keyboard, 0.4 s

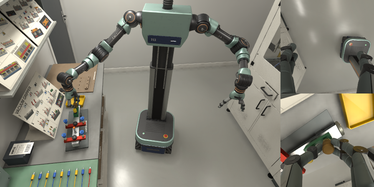R -450 924 920, 2 100 7, 29 -7 96, 16, tips 0 -18 145, 12 15 147, -12 16 146. L 632 908 885, 0 100 0, -99 0 14, 126, tips 0 75 145, 12 -74 147, -12 -74 147. Base. Camera 1046, 1 66 75, 100 -1 0

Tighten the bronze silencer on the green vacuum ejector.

R> a1 w1 e18 x15
